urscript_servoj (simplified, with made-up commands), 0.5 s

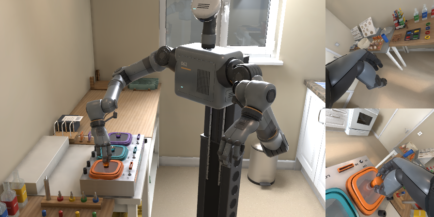R joints 22 62 -39 114 75 -53 -25, 504 -178 1012, -1 -1 -100, 42 91 -1, 24, tips 16 27 123, 25 68 125, 6 67 124, -13 42 60. L joints 6 37 29 130 46 -107 7, 455 437 1239, 0 -1 -100, -100 -1 0, 36, tips 17 -20 124, 26 -73 124, 6 -73 124, -13 -40 67. Torso joints 843. Base. Camera 1254 956 1767, -65 -67 -36, -72 69 1
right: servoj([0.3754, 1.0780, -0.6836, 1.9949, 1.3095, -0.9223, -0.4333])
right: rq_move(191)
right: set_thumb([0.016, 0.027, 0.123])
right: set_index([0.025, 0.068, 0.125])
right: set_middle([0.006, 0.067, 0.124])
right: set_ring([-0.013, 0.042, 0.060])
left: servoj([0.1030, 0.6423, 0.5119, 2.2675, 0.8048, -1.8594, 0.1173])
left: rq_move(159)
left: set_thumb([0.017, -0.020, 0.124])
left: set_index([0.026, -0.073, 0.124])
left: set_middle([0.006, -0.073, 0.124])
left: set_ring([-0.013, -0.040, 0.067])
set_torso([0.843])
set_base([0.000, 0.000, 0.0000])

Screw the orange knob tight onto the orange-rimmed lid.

right: servoj([0.0925, 0.7375, -0.6276, 2.1216, 0.1857, -1.2169, 0.8211])
right: rq_move(230)
right: set_thumb([0.017, 0.030, 0.122])
right: set_index([0.026, 0.065, 0.124])
right: set_middle([0.006, 0.065, 0.123])
left: servoj([0.1026, 0.6424, 0.5109, 2.2653, 0.8034, -1.8568, 0.1161])
left: rq_move(158)
left: set_thumb([0.016, -0.021, 0.124])
left: set_middle([0.006, -0.074, 0.124])
set_base([0.000, 0.000, -0.0003])
